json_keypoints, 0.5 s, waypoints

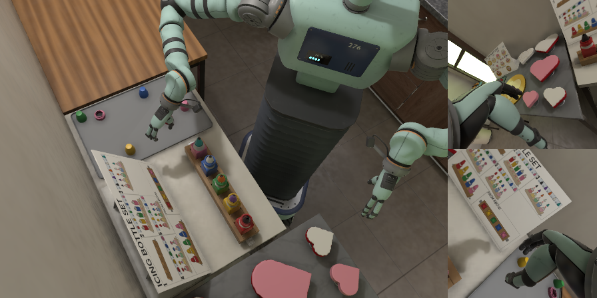R 327 -429 141, -1 1 -100, 87 -50 -1, 48, tips 12 9 104, 18 69 105, 4 70 106. L 374 209 245, 0 0 -100, -100 0 0, 81, tips 13 10 103, 18 -89 104, 3 -90 105. Base. Camera 800 -136 1137, -44 -8 -90, -31 95 7
{"right": {"points": [328.0, -429.8, 260.5, 297.4, -412.3, 140.9, 356.4, -446.1, 140.2], "thumb": [12.2, 8.9, 104.2], "index": [17.7, 69.5, 105.2], "middle": [4.0, 69.5, 105.5]}, "left": {"points": [374.3, 209.5, 364.7, 323.8, 209.4, 244.8, 424.4, 209.4, 244.6], "thumb": [12.7, 10.3, 103.3], "index": [17.8, -89.1, 104.3], "middle": [3.4, -89.6, 105.2]}, "base": [0.0, 0.0, 0.000]}

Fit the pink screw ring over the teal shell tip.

{"right": {"points": [296.5, -608.2, 208.2, 262.7, -598.3, 88.6, 328.3, -616.3, 87.9], "thumb": [12.4, 8.6, 104.2], "index": [18.1, 69.9, 105.2]}, "left": {"points": [374.4, 208.8, 364.8, 323.8, 208.8, 244.9, 424.4, 208.9, 244.7]}, "base": [0.0, -0.2, 0.000]}
